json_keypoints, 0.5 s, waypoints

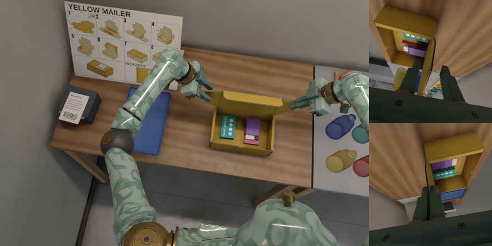R 594 -135 173, -3 61 -79, -100 -3 1, 2. L 593 155 172, 0 -61 -79, 100 2 -1, 35. Base. Camera 87 168 1179, 36 5 -93, 15 -99 1
{"right": {"points": [597.4, -208.5, 267.8, 605.3, -134.9, 172.6, 583.4, -135.6, 172.9]}, "left": {"points": [593.1, 228.1, 267.5, 621.0, 155.5, 171.9, 565.8, 154.4, 172.7]}, "base": [0.0, 0.0, 0.000]}

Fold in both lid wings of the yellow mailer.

{"right": {"points": [597.4, -208.4, 268.1, 604.5, -135.0, 172.9, 584.1, -135.6, 173.0]}, "left": {"points": [593.3, 228.7, 267.7, 603.6, 155.8, 172.4, 583.4, 155.4, 172.7]}}
